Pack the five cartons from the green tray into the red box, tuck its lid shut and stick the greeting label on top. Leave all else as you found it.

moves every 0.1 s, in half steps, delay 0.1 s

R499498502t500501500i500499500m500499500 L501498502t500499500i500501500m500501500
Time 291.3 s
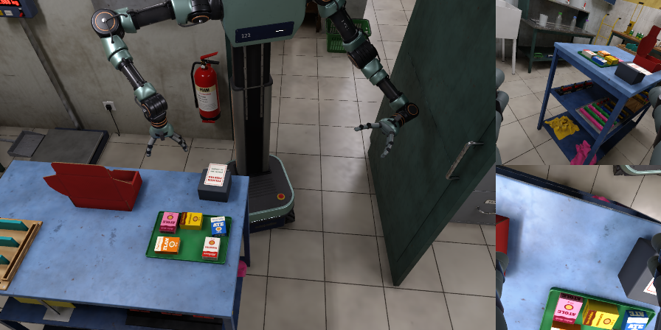C550 R412769499500600500597500524126t500425646i512574647m488574647e373663549 L618767508424507436436476573126t500575645i512426647m488426647e613721592

Rt500509500i500491500m500491500 L511492487504494499500t500491500i500509500m500509500
Rt500512500i500488500m500488500 L524482462512486499500t500488500i500512500m500512500
Rt500511500i500489500m500489500 L541470440520480498500t500489500i500511500m500511500
Rt500508499i500490499m500490499 L553464429525476499500t500492500i500509500m500509500
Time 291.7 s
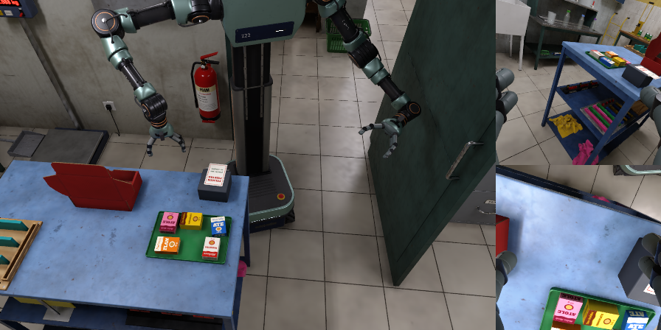C550 R412770499500600500597500525111t500435646i512563647m488563647e373663549 L621765503428511432432472567112t500565646i512436647m488436647e614720592

Rt500506500i500489500m500489500 L558460427527472499500t500494500i500504500m500504500
Rt500506500i500489500m500489500 L561458431529470498500t500497500i500499500m500499500
Rt500506500i500488500m500488500 L562456439529470498500t500497501i500506500m500506500
Rt500507500i500489500m500489500 L560456449526470497500t500501500i500502500m500502500
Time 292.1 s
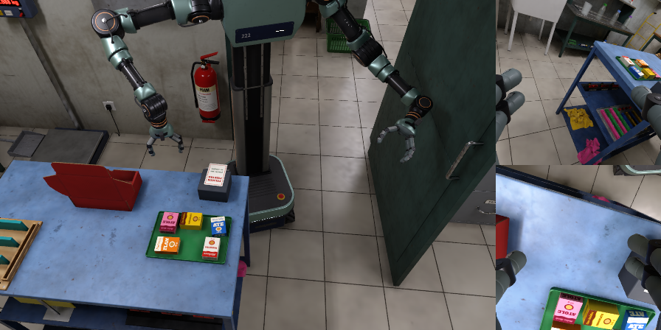C550 R412770499500600500597500524090t500443646i512551647m488551647e373663549 L634758488442526423420461547100t500558646i512441647m488441647e618717590

Rt500508500i500489500m500489500 L561456460524470497500t500496500i500505500m500505500
Rt500509500i500488500m500488500 L562458468524470497500t500483500i500512501m500512501
Rt500509500i500488500m500488500 L560462477526468497500t500498500i500503500m500503500
Rt500509500i500488500m500488500 L560464483526468497500t500505499i500496499m500496499
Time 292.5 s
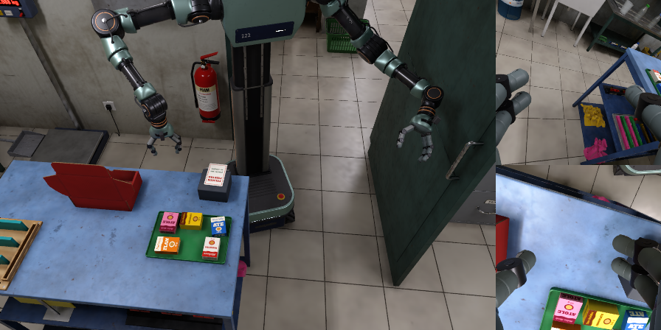C550 R412770499500600500597500524067t500453646i512537647m488537647e373663549 L647750479459542419412457522082t500549647i512450647m488450647e622713589

Rt500508500i500488500m500488500 L557470494524468497500
Rt500511500i500488500m500488500 L556472501524468497500
Rt500512500i500494500m500494500 L551482510524468497500i500498500m500498500
Rt500512500i500495500m500495500 L551486517524468495500
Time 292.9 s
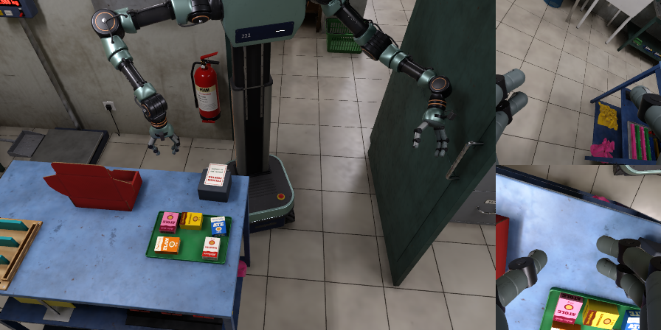C550 R412770499500600500597500524042t500464646i512523647m488523647e373663549 L659745478479557421410457494096t500558646i512444646m488444646e625709589

Rt500513500 L546494524524468495500
Rt500504499i500495499m500495499 L544498529524468495500
Rt500511496i500490497m500490497 L540506537524466495500
Rt500503500i500501500m500501500 L537510542524466495500
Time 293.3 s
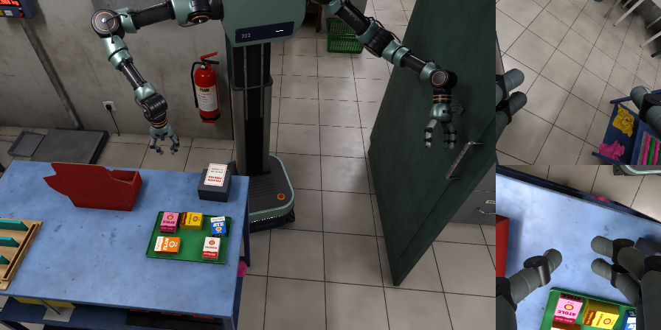C550 R412770499500600500597500524025t500476645i512518646m488518646e373663549 L669744483498570429413464467097t500558646i512443647m488443647e627706591

Ri500503501m500503501 L532516547522468496500
L529520550522468496500
L524526556522468496500
Ri500501500m500501500 L521528559522468496500
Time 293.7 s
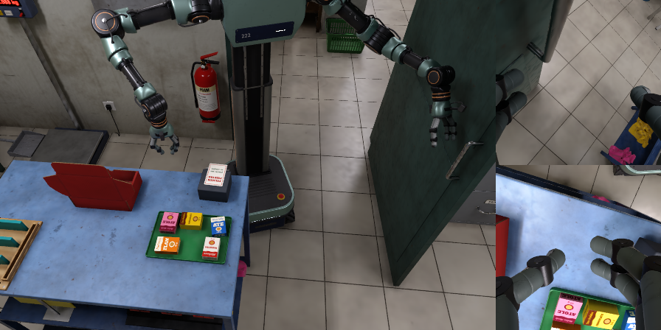C550 R412770499500600500597500524023t500479646i512519647m488519647e373663549 L676748492516580442423474443097t500558646i512443647m488443647e628706595

L518532563522466496500
L513534567524466495500
L508536571523468493500
L503538576521468494500
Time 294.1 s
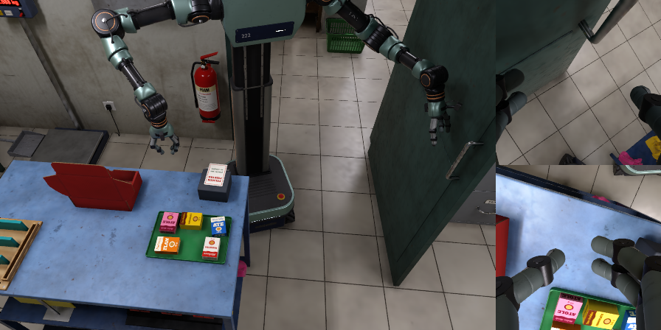C550 R412770499500600500597500524024t500479646i512520647m488520647e373663549 L680756506530587461438487423097t500558646i512443647m488443647e628707600

L501536570519472495500
L499528561515476496500
L497518540510484497500
L497508520
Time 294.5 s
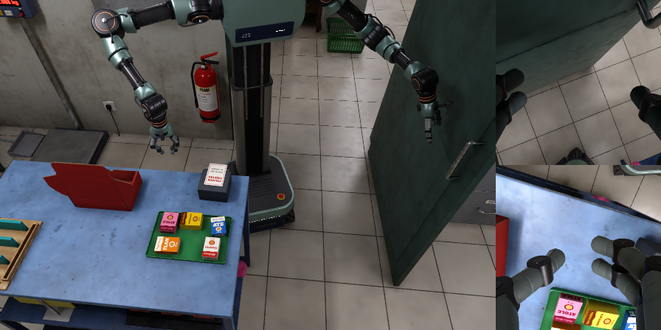C550 R412770499500600500597500524024t500479646i512520647m488520647e373663549 L680763519539589478453499412097t500558646i512443647m488443647e627708605

hold
hold
hold
hold
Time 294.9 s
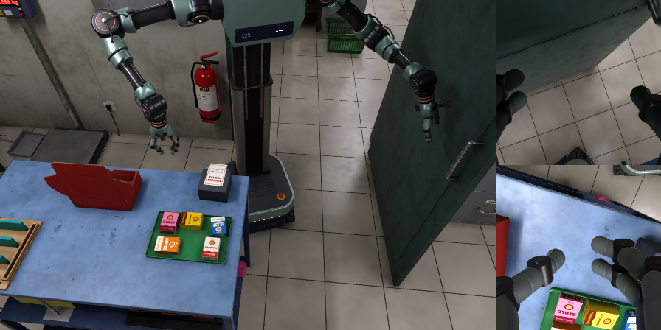C550 R412770499500600500597500524024t500479646i512520647m488520647e373663549 L680763520539590480455500411097t500558646i512443647m488443647e627709606

hold
L499496504
hold
hold
hold
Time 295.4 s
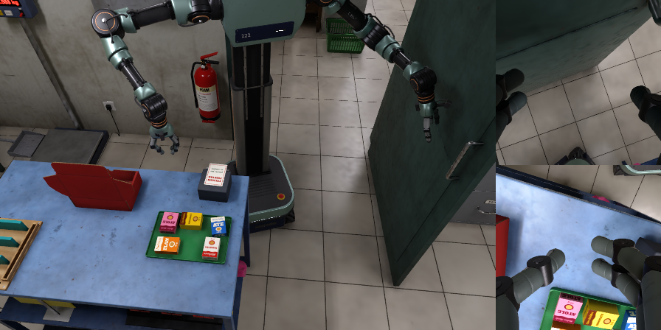C550 R412770499500600500597500524024t500479646i512520647m488520647e373663549 L680763521539590480455500411097t500558646i512443647m488443647e627708606

hold
R501498504499502498500
R506500507499506496500
R513504511500512494500e497514511
R521508515501518489500e496528522
R530510517500524485500e495534526
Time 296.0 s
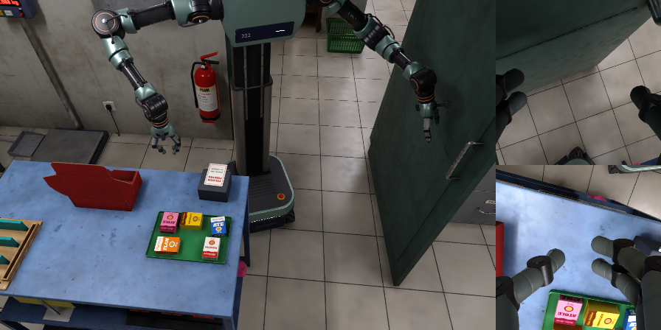C550 R414770500503600500598497519024t500479646i512520647m488520647e373664550 L680763520539590480455500411097t500558646i512443647m488443647e627708606

R537512519501528481500e498538530
R545512518502534479500e500546535
R555514520505540474500e501554541
R564512521506544471500
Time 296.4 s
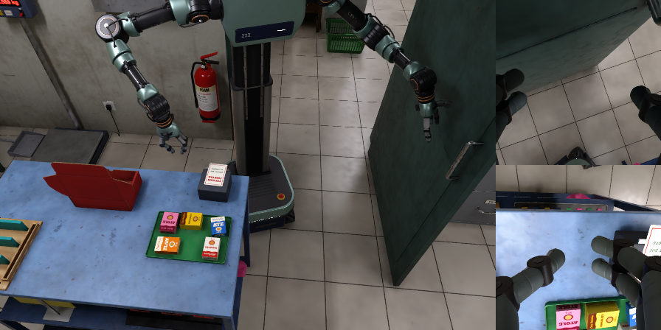C550 R423773503517599500599483497024t500479646i512520647m488520647e372672556 L680763520539590480455500411097t500558646i512443647m488443647e627708606

R570510520508546469500
R578506517510550468500
R585504513513552465500
R591498512514554461500
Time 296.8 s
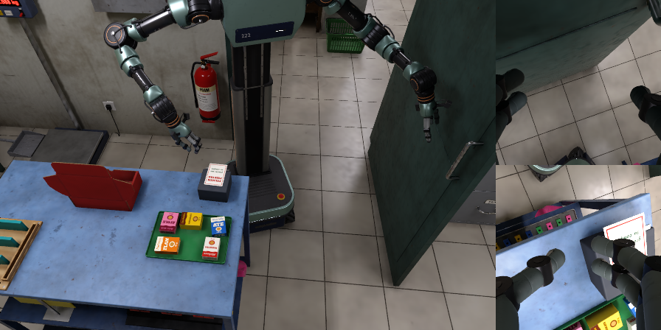C550 R438775507537593496586464463024t500479646i512520647m488520647e374684565 L680763520539590480455500411097t500558646i512443647m488443647e627708606

R594492509517554458500
R595484504519554457500
R599478499523554456500
R595472496525550456500
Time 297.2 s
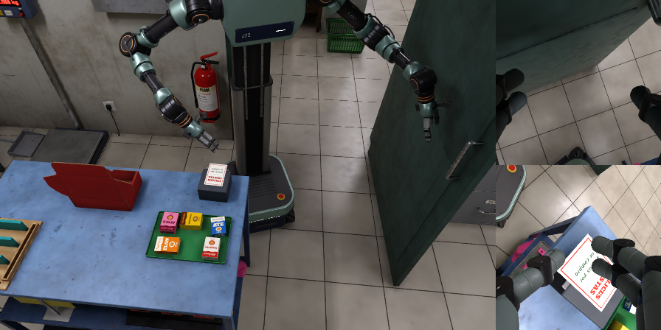C550 R458773507560579488551450430024t500479646i512520647m488520647e381700576 L680763520539590480455500411097t500558646i512443647m488443647e627708606

R593464492524548454500
R587460490524544454500
R585454486526542453500
R577452484527538455500
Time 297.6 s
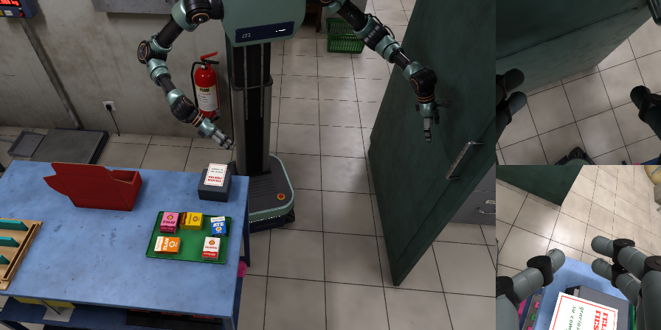C550 R478766505577559478508456411024t500479646i512520647m488520647e393714586 L680763520539590480455500411097t500558646i512443647m488443647e627708606

R568452485525532457500
R562450484525530457500
R556450484524526460500
R546454487521522465500
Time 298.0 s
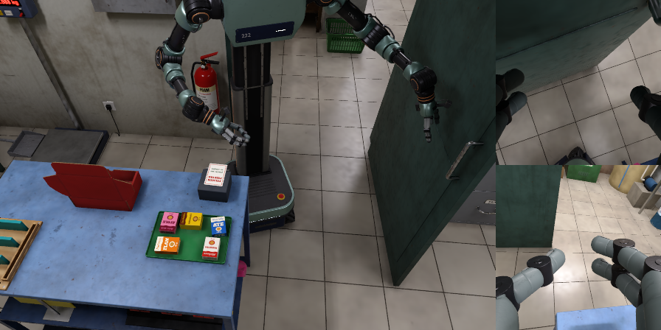C550 R493755501586540468476475406024t500479646i512520647m488520647e407724591 L680763520539590480455500411097t500558646i512443647m488443647e627708606

R538458487518518468500
R528464490513514473500
R523470491512510478500
R517476493510508483500
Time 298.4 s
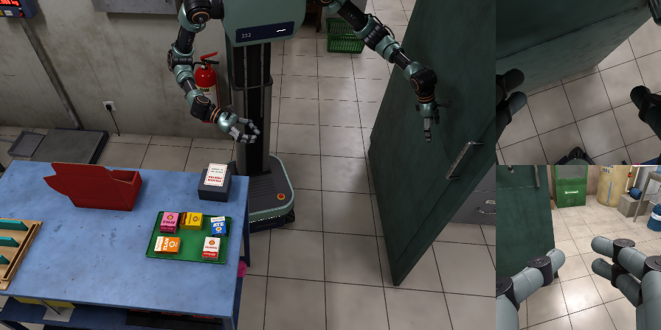C550 R501747498588525461461493408024t500479646i512520647m488520647e418729595 L680763521539590480455500411097t500558646i512443647m488443647e627708606

R509484495506506490500
R502490499503502495500
hold
hold
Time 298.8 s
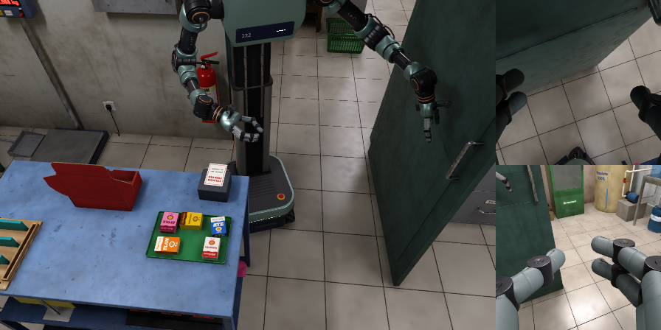C550 R503744497589521459458500409024t500479646i512520647m488520647e422730595 L680763521539590480455500411097t500558646i512443647m488443647e627708606

R498500501
hold
B500499498
B500496493
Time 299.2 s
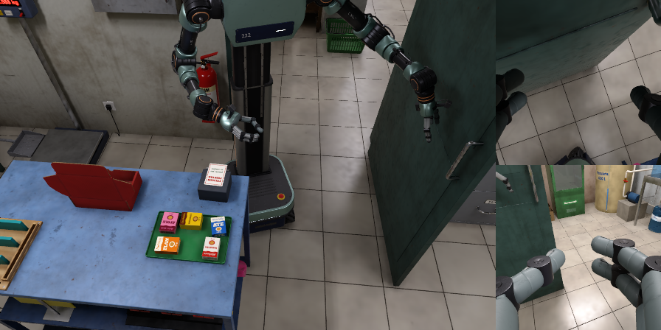C550 R503744497589521459458500409024t500479646i512520647m488520647e422730595 L680763520539590480455500411097t500558646i512443647m488443647e627708606

B501492484
L494496502502500499500 B501487475
B502482465
B502477456
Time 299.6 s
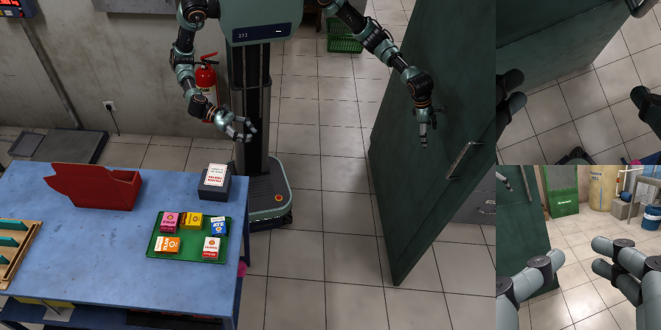C550 R494744496587521455454500411024t500479646i512520647m488520647e419730597 L673764511538590478450500413097t500558646i512443647m488443647e624708600

B502473448
B502470442
B502466434
B501464430
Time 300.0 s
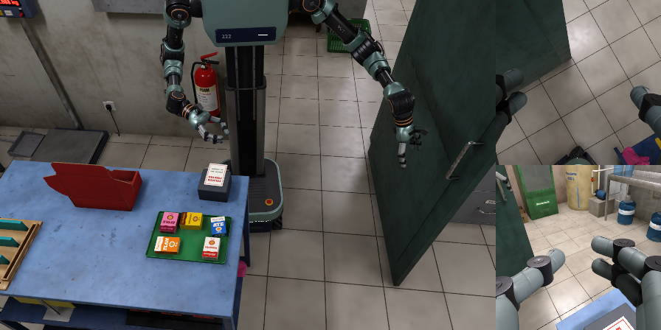C550 R466744495579521442441500420024t500479646i512520647m488520647e409730606 L644764482534590473437500422097t500558646i512443647m488443647e612709579

B501461424
B501459419
B502458417
B502456415
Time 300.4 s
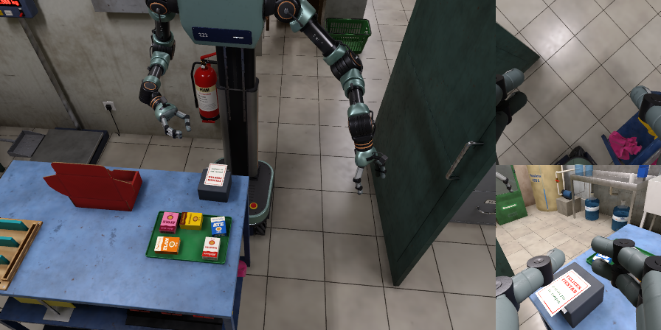C550 R427744502564521426425500434024t500479646i512520647m488520647e396730622 L598763450528590466422501438097t500558646i512443647m488443647e588708553

B502455412
B501456414
B501456413
B501457416
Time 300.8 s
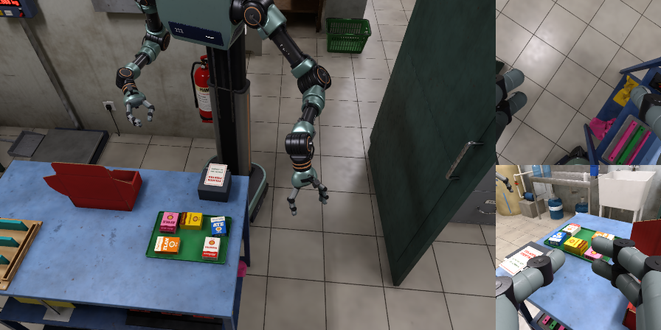C550 R386744519544521413411500455024t500479646i512520647m488520647e386730644 L539764427518590460409501459097t500558646i512443647m488443647e556708529

L499494504 B502460421
R503498503 B502460423
B502464430
B501466434
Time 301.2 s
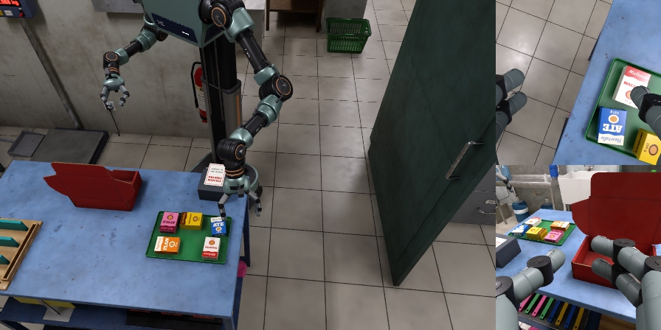C550 R353744544523521405403500476024t500479646i512520647m488520647e381730665 L482763419509590457402501480097t500558646i512443647m488443647e520708515

B501470441
B502474449
B502478456
B501483466
